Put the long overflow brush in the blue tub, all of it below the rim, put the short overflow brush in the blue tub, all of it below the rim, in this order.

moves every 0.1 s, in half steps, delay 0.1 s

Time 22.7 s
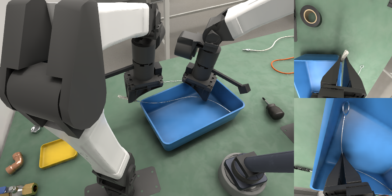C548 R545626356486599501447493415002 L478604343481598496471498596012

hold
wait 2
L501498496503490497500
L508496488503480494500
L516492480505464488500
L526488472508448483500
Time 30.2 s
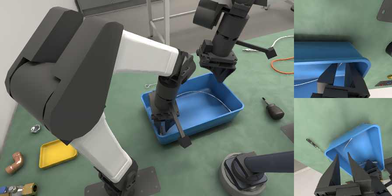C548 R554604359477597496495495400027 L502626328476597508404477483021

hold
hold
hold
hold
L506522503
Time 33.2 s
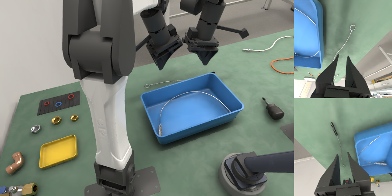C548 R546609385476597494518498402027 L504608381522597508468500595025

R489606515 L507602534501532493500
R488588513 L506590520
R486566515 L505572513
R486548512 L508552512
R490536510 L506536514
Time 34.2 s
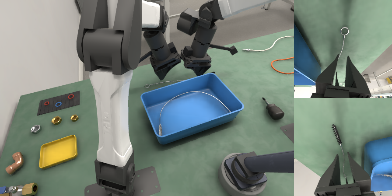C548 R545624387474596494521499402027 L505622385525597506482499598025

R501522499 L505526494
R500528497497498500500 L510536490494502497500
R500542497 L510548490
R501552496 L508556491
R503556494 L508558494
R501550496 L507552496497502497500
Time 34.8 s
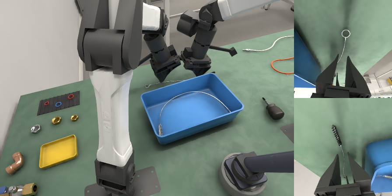C548 R545627386474596494521500402027 L506626384525597505482500598025

R500538497
hold
R500538497497498500497 L507530501500502497497
hold
R500538500500498500497 L507530501500502497497
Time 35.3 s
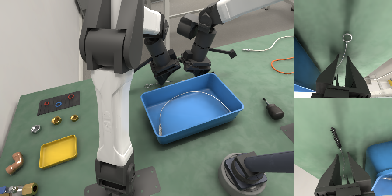C548 R545627386474596493521499402024 L506628384525597504482501598022

hold
R499538504500498500497 L507530504501502499497
hold
R497538506501498499497 L506530505501502499497
hold
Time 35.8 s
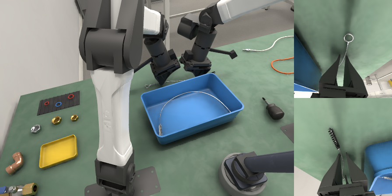C548 R545627385474596492521498402015 L506628383526597503482502598013

R497538509503498500497 L506530508501502499497
R497538509
R497538509503498500497 L506530511503502500497
hold
R497538509503498500497 L505530513504502498497
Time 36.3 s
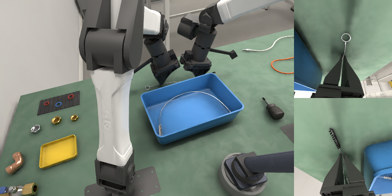C548 R545627385474596492521498402011 L506628382526597502482503598005

hold
R497538509501498499497
hold
hold
hold
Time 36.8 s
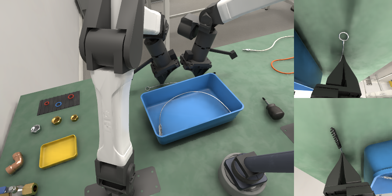C548 R545627385474596492521498402001 L506628382527596502481503598000

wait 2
R500524506503500500500 L499510516506504503500
R503510506503502500500 L496488516509502505513
R500492506504506501500 L492466514512498508500
R497476509507508504500 L486446506509494511514
R496470510 L483436503508490512500
R495466512 L485434502506488511500
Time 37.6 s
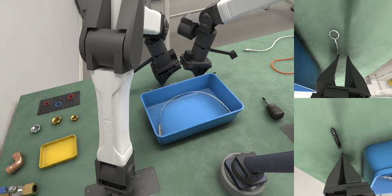C548 R545627385474596492520498402001 L505627383524597504481500598026

L489442503506490508500
R493468510
hold
hold
hold
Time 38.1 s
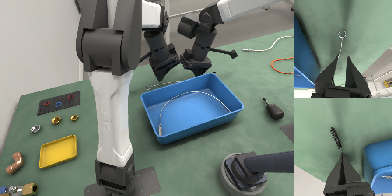C548 R545626385474596493519498402001 L503622383520598506477499597026

hold
L501494499501502501500
R495470509 L501510496500508503500
R495466509 L500532492497512503500
R495462509 L500552492496516504500
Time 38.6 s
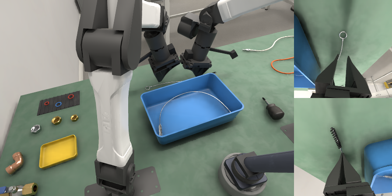C548 R545626385474596493519498402001 L503622383520598506478499597026

L498562490494516503500
R493462510 L500562494494514503500
L501550499
hold
hold
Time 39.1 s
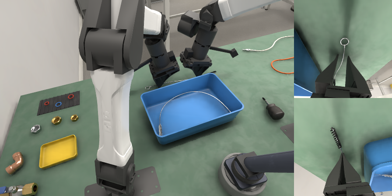C548 R545625386474596493519498402001 L503628381519598502483501599026

R496472507 L501528501499506501497
L501528501499506501496
hold
L502528504501506501497
hold
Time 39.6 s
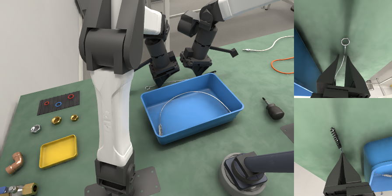C548 R545625385474596493519498402001 L503628381519598501484502599020

L502528507501504501497
hold
L502528507501504501497
hold
L502528510503504500497
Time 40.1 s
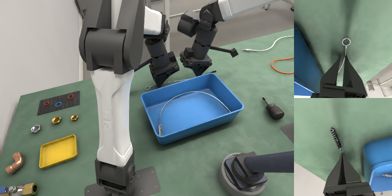C548 R545625385474596493519498402001 L503628380519598500484503599014

hold
L502528513504504501497
hold
L502528515504504501497
hold
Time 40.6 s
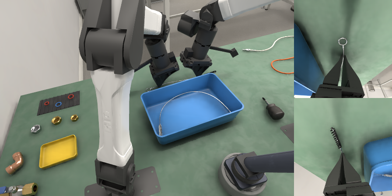C548 R545625385474596493519498402001 L503628379519598499483505599001

hold
hold
hold
hold
hold
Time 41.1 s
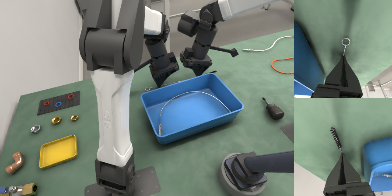C548 R545625385474596493519498402001 L503628379519598499483505599001

hold
hold
R496470510507508504500 L502516518508498500500
R496466513507516504500 L502502518510488498500
R493458513509528503500 L504480520511478497500
R492450514509540503500 L506454520514466494500
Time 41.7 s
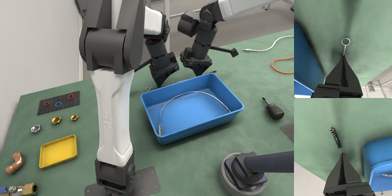C548 R545624385474596494517498401001 L503628379519598499482504598001

R489440515509554503500 L508432518515454492500
R488432513509566505500 L506410514517444491500
R485422508507570507500 L506396508517436491500
R480414501506572508500 L508388500515430490500
R478404491505566510500 L512384481510428490500
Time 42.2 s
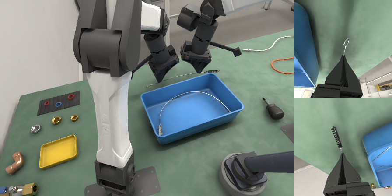C548 R545618387474597503488500401001 L503620380521597510458500591001

R478396477502560510500 L517384461505426488500
R481396458499552510500 L516396436502424489500
R486404438496546513500 L517412412498422487500
R491426415493542513500 L519434392498422485500
R493448396492540514500 L518460372497422483500
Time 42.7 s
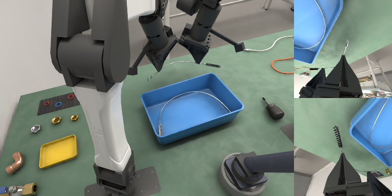C548 R542604383472595512459499409001 L505603373519596522426499568001

R494472377489538515500 L516480362495422482500
R497492371488538513500 L519490365496422480500
R493500384491538513500 L518494383501424482500
R489500406493538513500 L515496402502430483500
R488496434496534513500 L512498429504440487500
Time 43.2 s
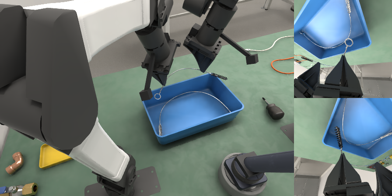C548 R541600360468594510446490417001 L507599347519594527407509535001

R487494458500530511500 L508498450503452491500
R489494479
R493494493502516507500
L498502496501484499500
L497504497
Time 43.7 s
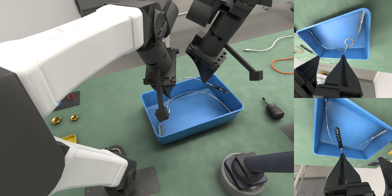C548 R539600353466593512437486424001 L509599339518593531402514515001

hold
hold
hold
hold
hold
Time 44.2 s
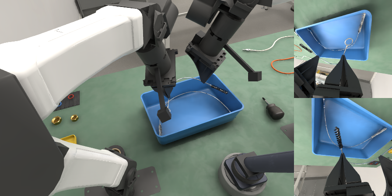C548 R539600353465593512436486424001 L509599339518593531402514512001

hold
hold
hold
hold
hold
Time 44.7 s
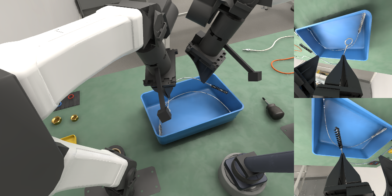C548 R539600353465593512436486424001 L509599339518593531402514512001

hold
hold
hold
R504506498506498503500 L499512499504500501500
R507520496509490503500 L498526496506506503500
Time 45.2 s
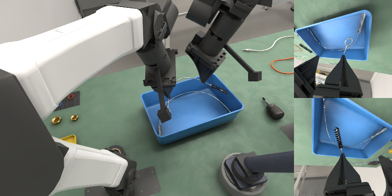C548 R539600353465593512436486424001 L509599339518593531402514512001

R512546490514480502500 L498548490507512507500
R512568484519470504500 L499566483509520508500
R511576480519460506500 L499574480510530510500
R506572481519454509500 L499570480512538508500
R504554484517450511500 L497558483512546508500
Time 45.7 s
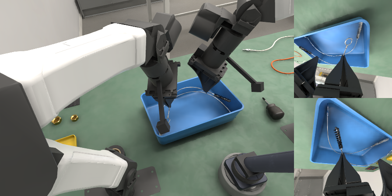C548 R542611348465593511447490416001 L509609335518594529403511522001

R501536484516448509500 L497544483510554507500
R501526484513450507500 L497534486507556507500
R501522484511454502500 L497528486506554505500
R502520489509462503500 L498522490506546503500
R501518490506472500500 L498518493504536501500
